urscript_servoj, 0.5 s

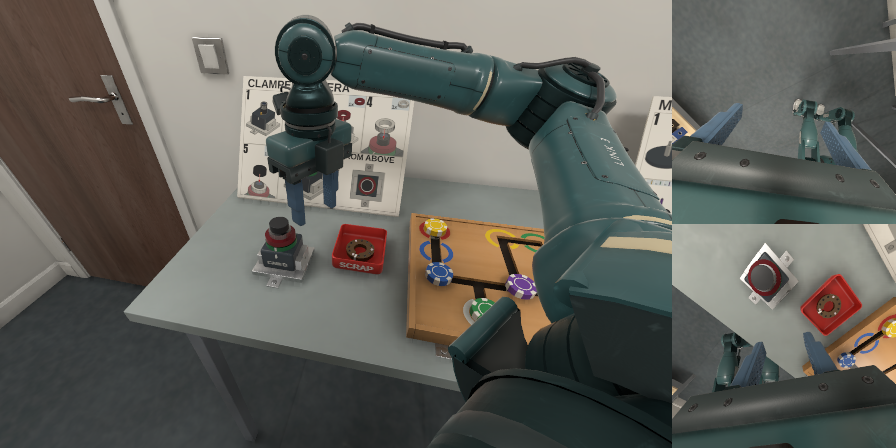R joints 107 58 -90 111 104 -101 47, 412 -252 1020, 0 0 -100, 14 -99 0, 53. L joints -7 116 22 111 120 -93 29, 355 374 1073, 0 0 -100, 0 -100 0, 110. Torso joints 338. Base. Head -37 38. Camera 98 -52 1279, 62 -48 -62, -61 -79 0
servoj([1.8724, 1.0043, -1.5625, 1.9329, 1.8148, -1.7573, 0.8143]) # right
rq_move(131) # right
servoj([-0.1189, 2.0290, 0.3920, 1.9429, 2.0877, -1.6255, 0.5070]) # left
rq_move(0) # left
set_torso([0.338])
set_base([0.000, 0.000, 0.0000])
set_head([-0.6536, 0.6656])

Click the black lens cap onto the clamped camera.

servoj([1.8736, 1.0099, -1.5598, 1.9412, 1.8208, -1.7620, 0.8183]) # right
set_base([0.000, 0.000, 0.0001])
set_head([-0.6513, 0.6658])
